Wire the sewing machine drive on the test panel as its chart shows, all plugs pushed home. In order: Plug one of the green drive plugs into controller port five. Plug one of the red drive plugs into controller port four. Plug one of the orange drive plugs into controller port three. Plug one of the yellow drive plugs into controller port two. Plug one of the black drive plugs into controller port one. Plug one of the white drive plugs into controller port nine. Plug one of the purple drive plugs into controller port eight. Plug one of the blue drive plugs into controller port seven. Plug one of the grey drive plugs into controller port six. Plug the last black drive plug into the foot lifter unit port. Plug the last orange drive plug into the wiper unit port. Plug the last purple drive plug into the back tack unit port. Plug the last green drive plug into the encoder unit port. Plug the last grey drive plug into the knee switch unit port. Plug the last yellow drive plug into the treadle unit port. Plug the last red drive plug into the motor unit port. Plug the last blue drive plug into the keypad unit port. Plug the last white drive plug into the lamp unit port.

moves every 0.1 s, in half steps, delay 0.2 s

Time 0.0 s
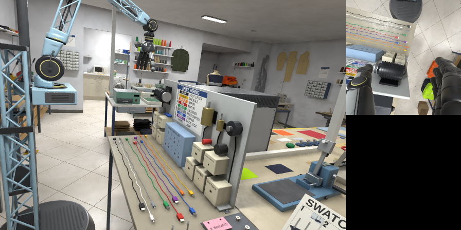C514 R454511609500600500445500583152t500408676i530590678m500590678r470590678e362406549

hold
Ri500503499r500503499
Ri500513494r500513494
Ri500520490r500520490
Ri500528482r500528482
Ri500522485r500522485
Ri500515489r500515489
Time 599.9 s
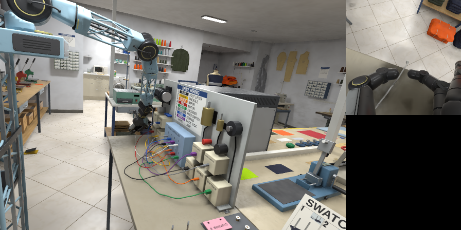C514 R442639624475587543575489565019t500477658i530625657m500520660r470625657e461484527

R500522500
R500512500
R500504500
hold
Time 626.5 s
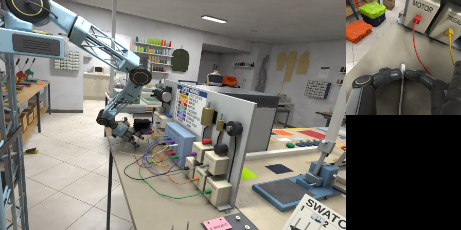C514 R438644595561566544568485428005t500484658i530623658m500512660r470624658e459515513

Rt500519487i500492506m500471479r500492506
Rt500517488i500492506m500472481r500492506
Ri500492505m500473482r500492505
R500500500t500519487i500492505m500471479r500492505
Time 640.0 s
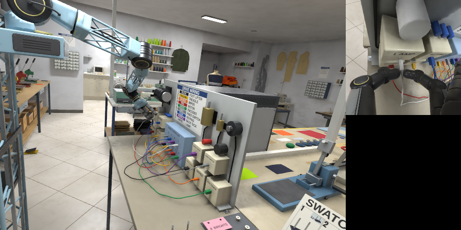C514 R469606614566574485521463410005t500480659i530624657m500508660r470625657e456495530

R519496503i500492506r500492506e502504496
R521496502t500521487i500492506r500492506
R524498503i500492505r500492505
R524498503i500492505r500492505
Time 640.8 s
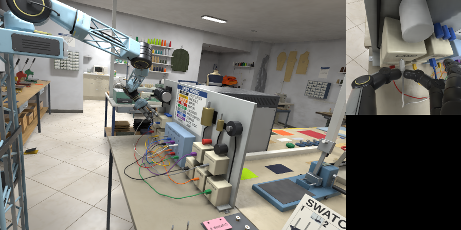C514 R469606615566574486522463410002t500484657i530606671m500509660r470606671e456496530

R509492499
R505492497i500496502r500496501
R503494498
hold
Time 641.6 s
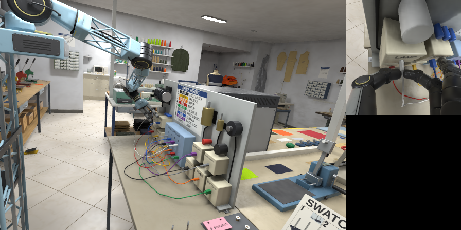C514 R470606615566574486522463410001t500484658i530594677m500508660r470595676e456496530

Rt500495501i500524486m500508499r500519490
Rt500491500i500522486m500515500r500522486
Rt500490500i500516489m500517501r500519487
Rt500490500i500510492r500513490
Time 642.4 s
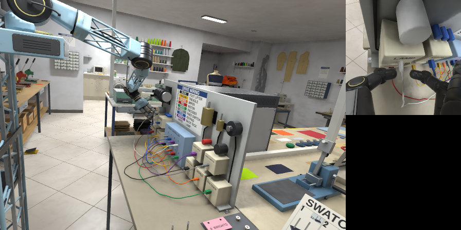C514 R471606614566573485521463409028t500473658i530624657m500524660r470625657e456495530

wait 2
R496492501
R490480502
R480466509
R469458522
R455452536
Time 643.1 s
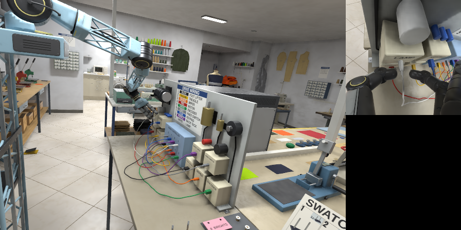C514 R470604615566574486521463409027t500474658i530624657m500524660r470625657e457495530

R438448548
R421450538e471486539
R407456513e479488526
R400462489e485492520
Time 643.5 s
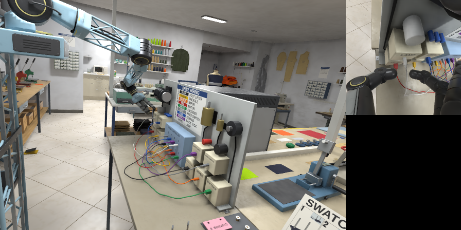C514 R461595621566574486521463409027t500474658i530625657m500524660r470625657e454490536

R397464479e485488520
R398466476e478458535
R397468474e468428549
R405470476e460424555
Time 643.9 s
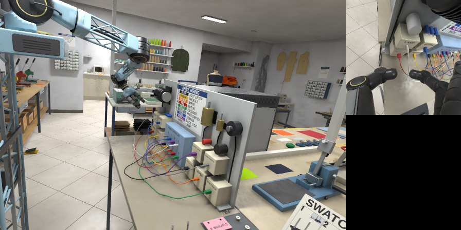C514 R441587621566574486521464409027t500474658i530625657m500524660r470625657e450488540

R415474476e460438547
R437480480e468458534
R456486486e477470523
R475492493e484480516
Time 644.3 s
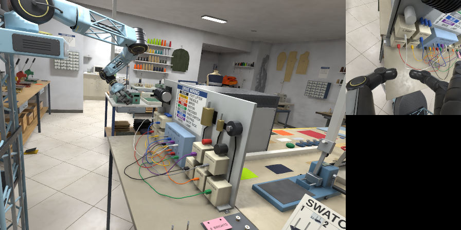C514 R422581616567573487521464409027t500474658i530625657m500524660r470625657e443474550

hold
R499498498
hold
hold
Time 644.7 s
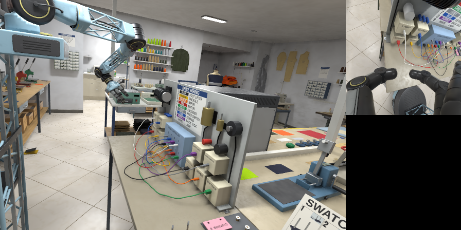C514 R416579615566573486521463409027t500474658i530625657m500524660r470625657e440469553

hold
hold
hold
hold
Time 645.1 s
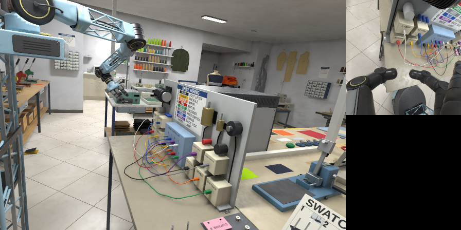C514 R416579614566574486521463409027t500474658i530625657m500524660r470625657e440469553

hold
hold
hold
hold
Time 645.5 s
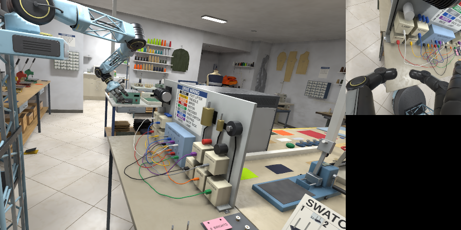C514 R416579614566574485521463409027t500474658i530625657m500524660r470625657e440469553

hold
hold
hold
hold
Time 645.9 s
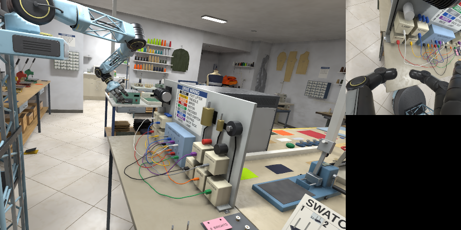C514 R416579614566574485521463409027t500474658i530625657m500524660r470625657e440469553

done
